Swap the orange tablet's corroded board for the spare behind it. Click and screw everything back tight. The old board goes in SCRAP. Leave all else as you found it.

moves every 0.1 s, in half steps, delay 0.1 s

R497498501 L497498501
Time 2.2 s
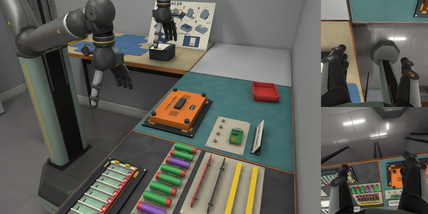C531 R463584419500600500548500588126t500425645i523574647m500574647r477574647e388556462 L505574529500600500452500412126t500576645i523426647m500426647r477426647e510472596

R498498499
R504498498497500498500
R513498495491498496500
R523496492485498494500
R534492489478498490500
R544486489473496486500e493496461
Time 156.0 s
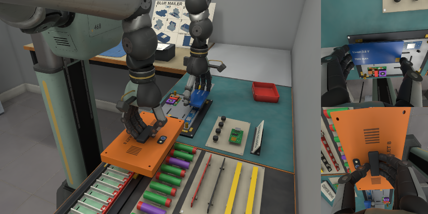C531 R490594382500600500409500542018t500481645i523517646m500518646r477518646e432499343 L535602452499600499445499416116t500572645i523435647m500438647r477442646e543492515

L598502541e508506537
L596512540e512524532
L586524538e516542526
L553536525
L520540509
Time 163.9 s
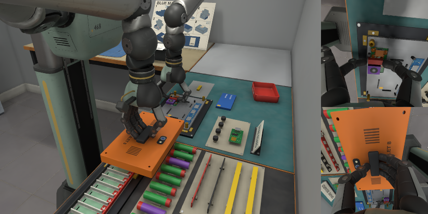C531 R490594382500600500409500542018t500481645i523517646m500517646r477517646e432499343 L512613459500600500591501459031t500526629i523400632m500477630r477398630e548511515

Lm500505500
Lt500492497i500499499m500514493r500501500
Lt500482491i500502501m500527482r500503503
Lt500474485i500504504m500535471r500506505
L499496502i500505504m500533473r500506505
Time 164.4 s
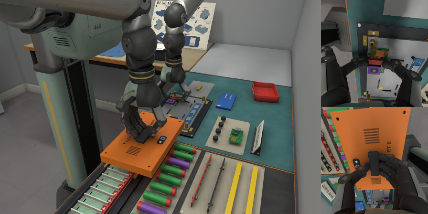C531 R490594382500600500409500542018t500481645i523517646m500517646r477517646e432499343 L512614460499600500591501459026t500525628i523403634m500481630r477402633e548511515

L499490502t500475485i500505503m500535473r500507505
L499484502i500505503m500536472
L498484503t500477487i500505503m500536471r500504503
L498486503i500507504m500537470r500505503
L499486502
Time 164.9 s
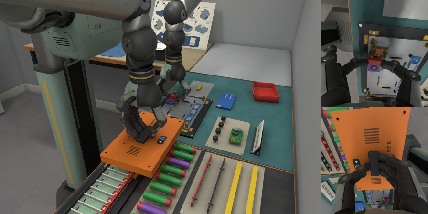C531 R490594382500600500409500542018t500481645i523517646m500517646r477517646e432499343 L512611460499600500591501459025t500522627i523411639m500480630r477409639e548509516

L499488502i500507504r500502501
Li500506503r500503502
L499498502
hold
Li500503501r500501500
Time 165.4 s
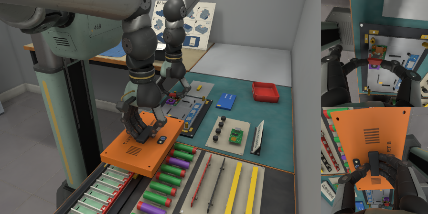C531 R490594382500600500409500542018t500481645i523517646m500517646r477517646e432499343 L512609460499600500591501459025t500522627i523420644m500480630r477415642e548508516

L493496493500502500500t500480490m500534475r500499499
L485490475500506500500t500483492m500531479r500500499
L475488451499510502500t500484493m500529481r500502501
L464492429501516503500t500485494m500527483r500504502
L458500417502518501500t500486494m500526484r500505502
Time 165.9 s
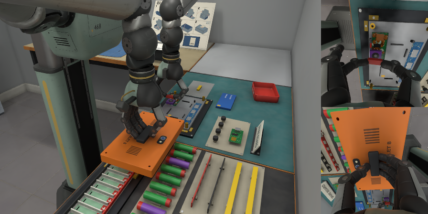C531 R490594382500600500409500542018t500481645i523517646m500517646r477517646e432499343 L508607452498600500589502454025t500523628i523423645m500480630r477417643e546507510

L455506413502518501500m500525484r500503501e463504406
L463516431501516503500t500486494m500524485r500503501e466508426
L478528461499510502500
L490528483497506501500t500487494
L497516498m500523486
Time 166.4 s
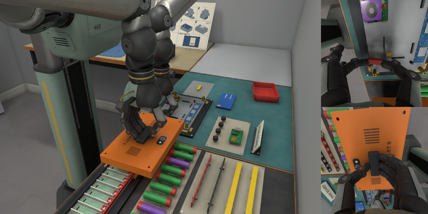C531 R490594382500600500409500542018t500481645i523517646m500517646r477517646e433499343 L499612434497600502581504442025t500523628i523423645m500480630r477422645e538510489

L499506502500500500500t500493498m500513494
Lt500500501m500501500
Lt500501500m500501500
Lt500501500m500501500
Lt500501500m500501499
Lt500502500m500500499
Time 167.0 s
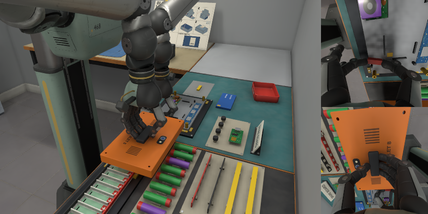C531 R490594382500600500409500542018t500481645i523517646m500517646r477517646e432499343 L499613433497600502581504441029t500524628i523423645m500478631r477422645e538511487

Lt500504500m500498499
Lt500505501m500498500
Lm500498500
Lt500504501m500499500
hold
Lt500503502
Lt500503502
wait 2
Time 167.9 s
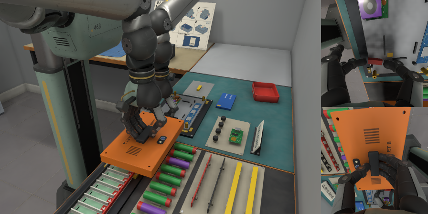C531 R490594382500600500409500542018t500481645i523517646m500517646r477517646e432499343 L499613433497600502581504441036t500529627i523423645m500476631r477422645e538511487

L503482507500498500500t500502502
L507466515500496500500t500503502i500495498m500498500r500495498
L518466541498490499500t500500501i500487493r500487493
L531476568498482499500t500498500i500486492r500486492e527468567
L539486581499480497500i500487492r500487491e523462572
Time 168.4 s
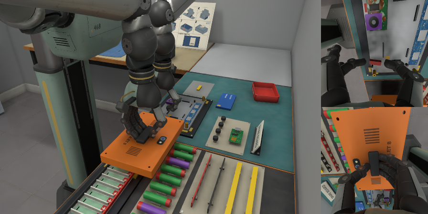C531 R490594382500600500409500542018t500481645i523517646m500517646r477517646e433499343 L502608439498600501584503446039t500531629i523415641m500474631r477414641e540508493

L537494579499482497500i500488492r500488492e524476575
L526506557498486499500i500490493r500491493e519498557
L515516535500490500500i500493495r500494495
L506512516
Li500498498r500498498
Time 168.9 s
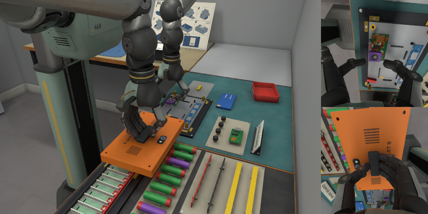C531 R490594382500600500409500542018t500481645i523517646m500517646r477517646e432499343 L510609454499600500591501458037t500529629i523399631m500474631r477401633e546504509

hold
hold
L499506504r500497498
L499512504
L499516502r500496496
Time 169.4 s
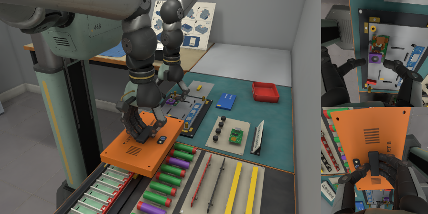C531 R490594382500600500409500542018t500481645i523517646m500517646r477517646e432499343 L510610455499600500591501458037t500529629i523398629m500474631r477401633e546505509

L499514502499500497500r500497497
L498510503
L498508503
Lr500499499
hold
